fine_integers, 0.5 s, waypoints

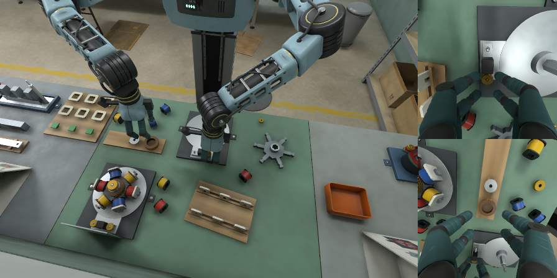R 508 -124 116, 0 0 -100, -98 -17 0, 48, tips 19 -32 131, 19 32 131, -19 32 131, -19 -32 131. L 522 100 44, -1 0 -100, -100 -1 1, 22, tips 19 19 131, 19 -19 131, -19 -18 131, -19 19 131. Base. Camera 839 146 647, -52 -10 -85, -19 98 0
50757,-12426,11574,-24064,20183,91,4847,1857,-3225,13107,1857,3242,13139,-1857,3204,13106,-1857,-3204,13118,52179,9986,4377,22222,-22110,-21,2219,1861,1908,13061,1857,-1931,13117,-1857,-1843,13100,-1857,1876,13119,0,0,0

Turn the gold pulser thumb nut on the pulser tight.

50745,-12469,11568,-24067,20186,92,4872,1857,-3231,13103,1857,3267,13138,-1857,3217,13101,-1857,-3219,13114,53624,12138,4442,22257,-22152,70,2170,1885,1860,13071,1857,-1861,13152,-1857,-1852,13114,-1857,1908,13128,-16,-8,0
